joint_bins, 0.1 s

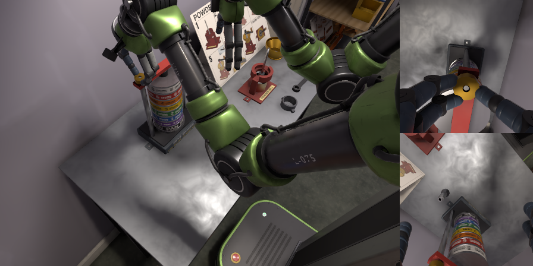R joints -31 15 123 -42 -116 -136, 472 -69 345, 0 0 -100, -76 64 0, 126, tips 0 -75 146, 12 74 147, -12 74 146. L joints -12 19 110 -9 -89 -169, 593 127 310, 0 0 -100, 100 4 0, 16, tips 0 19 143, 12 -18 146, -12 -10 145. Torso joints 800. Base. Camera 169 432 785, 34 -45 -82, -78 -62 2

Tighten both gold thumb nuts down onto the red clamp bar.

128 128 128 128 128 128 255 128 128 128 128 128 128 128 128 128 127 128 128 128 128 128 5 128 136 132 128 119 131 128 122 130 128 128 128 128
